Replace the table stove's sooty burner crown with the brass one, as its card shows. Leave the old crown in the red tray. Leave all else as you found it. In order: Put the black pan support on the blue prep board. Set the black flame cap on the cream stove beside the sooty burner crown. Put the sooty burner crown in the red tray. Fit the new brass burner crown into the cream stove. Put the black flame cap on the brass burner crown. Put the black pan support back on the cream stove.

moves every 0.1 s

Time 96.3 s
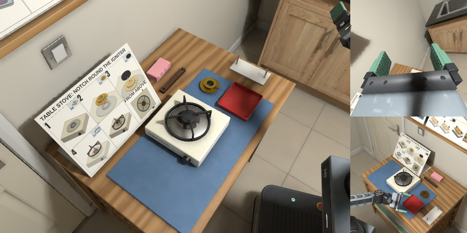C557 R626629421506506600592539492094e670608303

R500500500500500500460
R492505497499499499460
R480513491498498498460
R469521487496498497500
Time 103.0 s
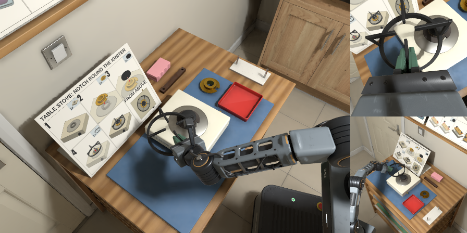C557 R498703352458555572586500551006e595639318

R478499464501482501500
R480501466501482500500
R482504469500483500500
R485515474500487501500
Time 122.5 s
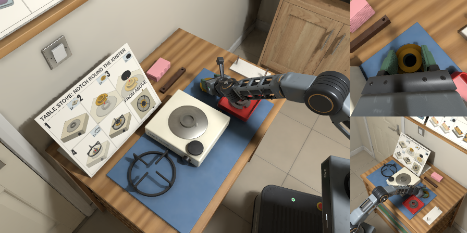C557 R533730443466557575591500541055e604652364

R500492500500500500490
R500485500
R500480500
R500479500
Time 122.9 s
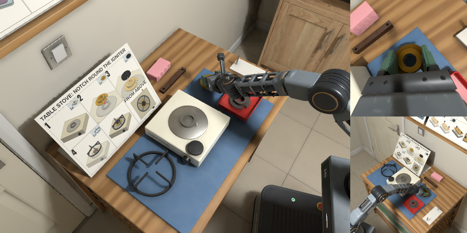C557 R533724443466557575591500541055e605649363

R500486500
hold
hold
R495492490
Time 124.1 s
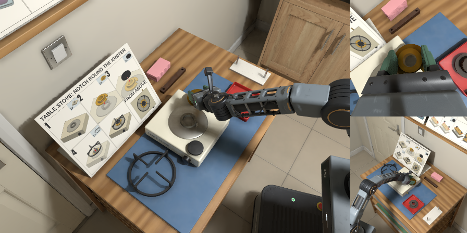C557 R517708406467558575591500541055e602637344

R478489454
R480494458
R483499464
R489507476
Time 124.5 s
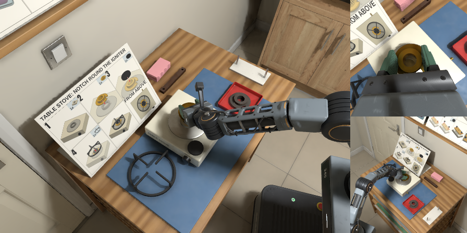C557 R509706389467558575592500540055e598637335

R494513487
R497510495
hold
hold
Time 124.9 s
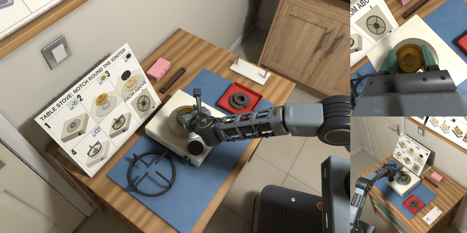C557 R508710386467558575592500540055e596640334

hold
hold
R501501500
R501503500
R501504500
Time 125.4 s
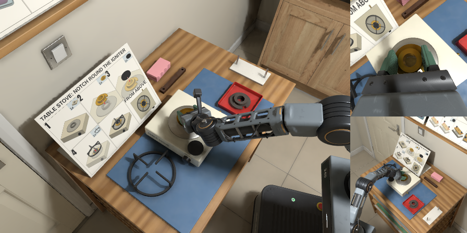C557 R508711387467558575592500540055e596640334

R501505500
R500505499
R500506499
R500505500
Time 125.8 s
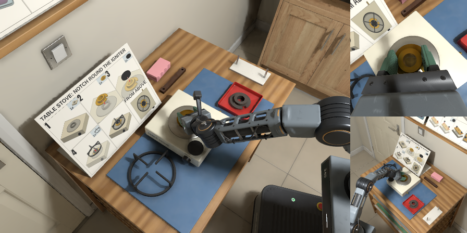C557 R508713386467558575592500540055e595641334

R500503500
hold
R500500500
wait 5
R500500500500500500523
hold
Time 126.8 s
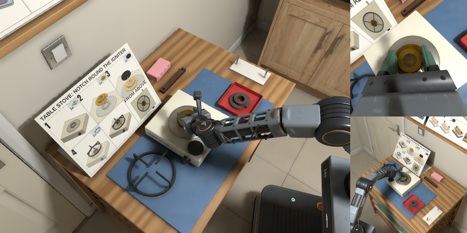C557 R508713386467557575592500540055e595641334

hold
hold
hold
hold
hold
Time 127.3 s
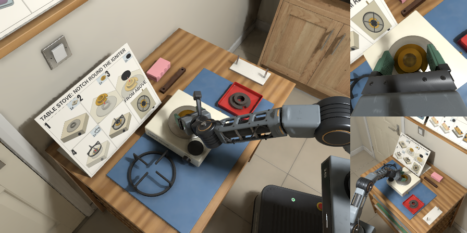C557 R508713386467558575592500540078e595641334

R501492499
R501482497
R504483483500497500500
R507492468500494500500
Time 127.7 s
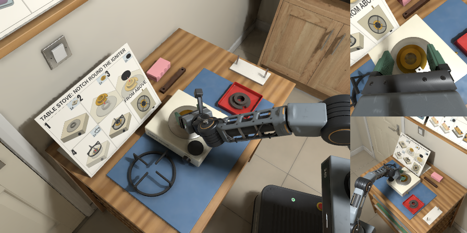C557 R509708383466558574591500542078e598637332

R509497459500493500500
R510501457500492500500
R510504459500491500500
R509505462500491500500
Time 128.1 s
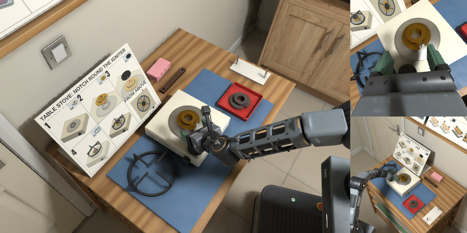C557 R514708365456557570585500553078e603630325

R507508469499494500500
R505511477
R503508487
hold
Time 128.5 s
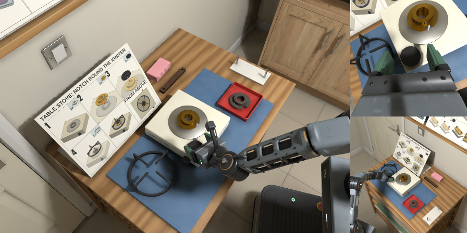C557 R516711354453557567582500558078e604628321

hold
R500500501
hold
R498506503
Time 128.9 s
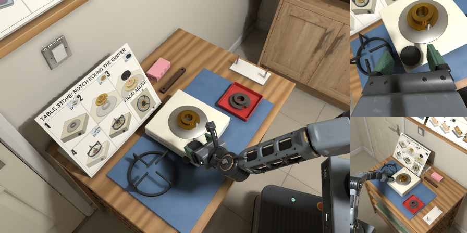C557 R516712354453557567582501557078e604628321

R496514507
R495516508
R496513507
R498508504
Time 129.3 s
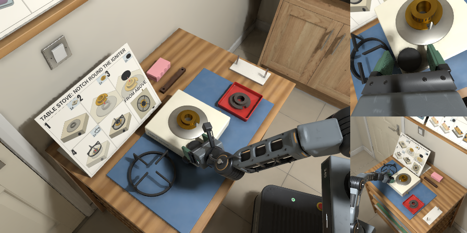C557 R514718358453557567582500557078e600632322

hold
hold
R500500500500500500460
R500500500500500500460
R500500500500500500460
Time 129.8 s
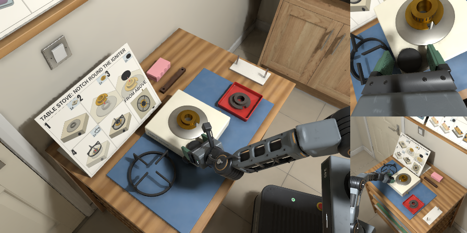C557 R514718358453557567582501557075e600633322

R500499500500500500460
R500500500500500500460
R500500500500500500490
R500499500500500500490
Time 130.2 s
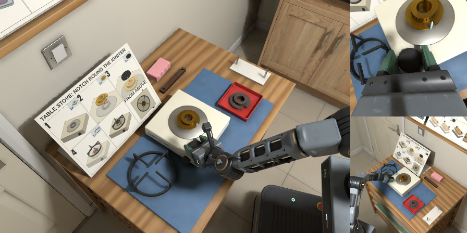C557 R514718358453557567582500557057e600633322

R500494500500500500490
R500486501
R500481501
R500478500
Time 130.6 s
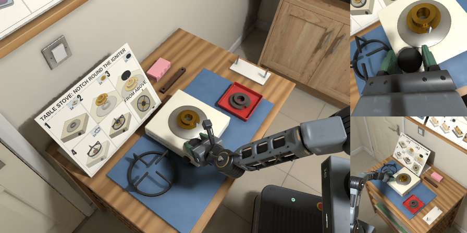C557 R514713358453558567582501557057e602630322

R500485500
R500494500
hold
hold
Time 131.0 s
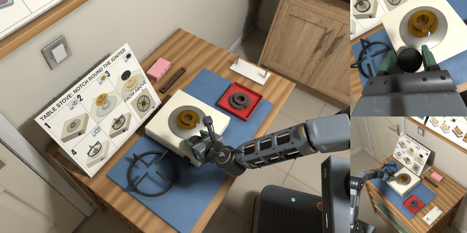C557 R514709358453558567582500557057e604629322

R498493511
R495488524
R493489537
R491493544
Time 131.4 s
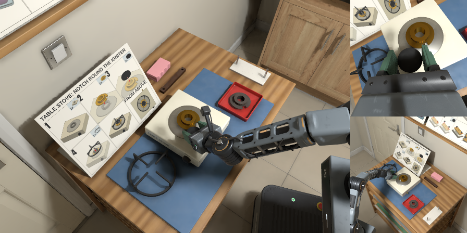C557 R512706367453558567582500557057e604629326

R491497545
R492500540
R494506528
R496510516
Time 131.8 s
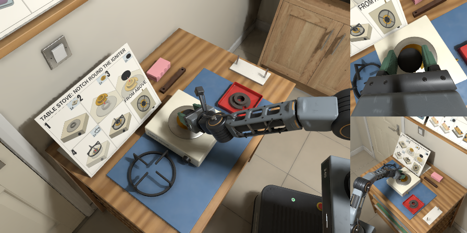C557 R508707384453558567582500557057e601633334

R499507507
hold
hold
hold
hold
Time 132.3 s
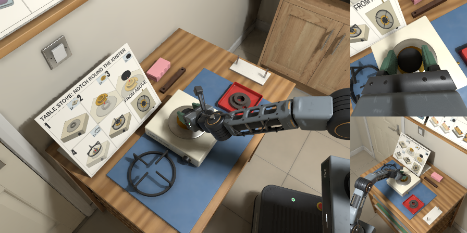C557 R508708386453558567582500557057e600635335

R500501500
R499503500
R499504501
R500504500
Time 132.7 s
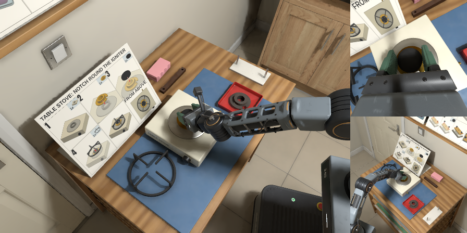C557 R507710386453558567582500557057e600635336

R501505500
R501506500
R500505500
hold
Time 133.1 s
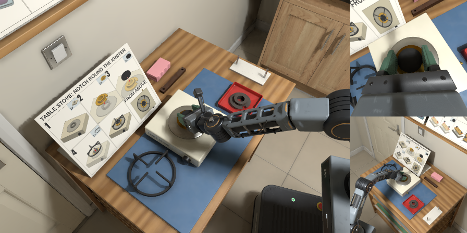C557 R508711386453557567582500557057e599636336

R500503500
R500500500
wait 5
R500500500500500500521
hold
hold
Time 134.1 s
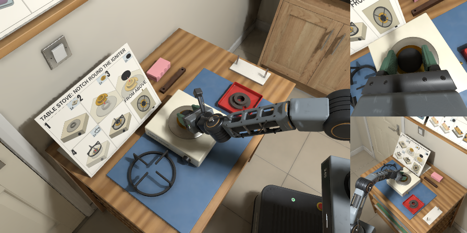C557 R508711386453557567582500557061e599636336

hold
hold
hold
hold
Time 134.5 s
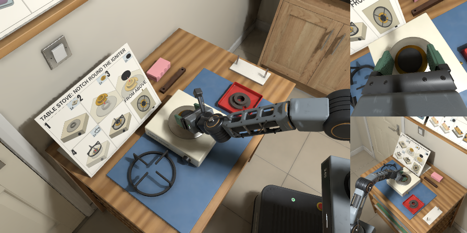C557 R508711386453558567582500557078e599636336

R499492497
R498482492500500500460
R494483478501498500460
R489493461501495500460
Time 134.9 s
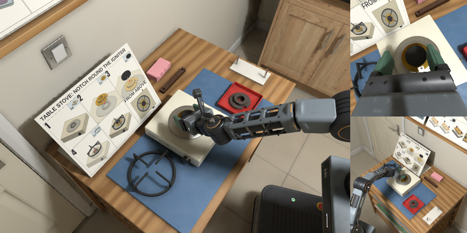C557 R506706379451557566581500559073e600634333

R486502452501493500500
R485505450500493501466
R486506450500493501500
R485507450501493501500
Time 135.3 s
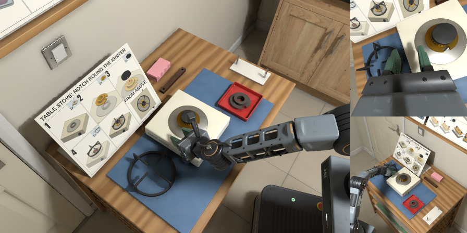C557 R500708357444556561574500568037e599634324

R485508450501493500500
R486508450500493500500
R487509452500493501500
R487513455501493501500
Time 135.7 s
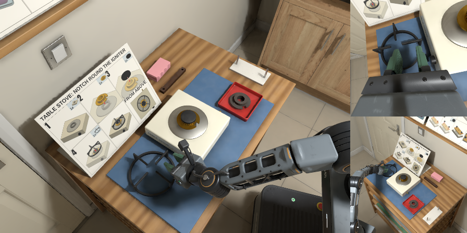C557 R494712335437555555566500575034e596638315

R489516464500495501500
R493520475
R497515487500499500500
R499506496
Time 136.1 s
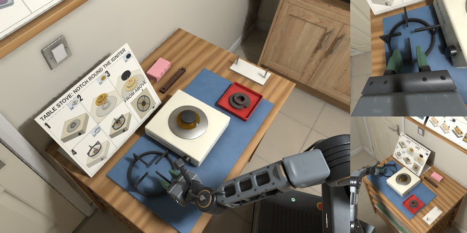C557 R491719325435554553564500577034e592644310

R500500500
hold
hold
R498505503
R494511506
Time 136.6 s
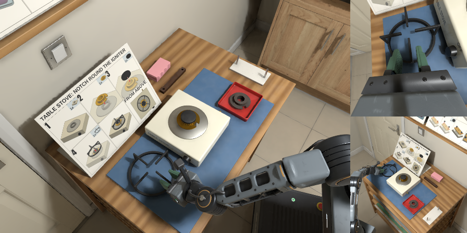C557 R491719326435554553564500577034e592645310

R491516509
R490517510
R492515508
R494512506
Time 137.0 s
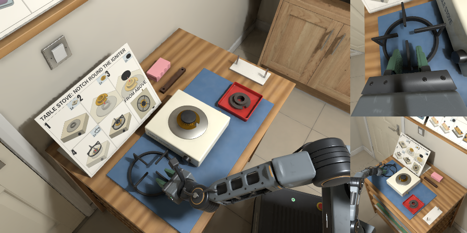C557 R487727330435554553564500577034e588652312

R496507504
hold
hold
R501500500500500500466
hold
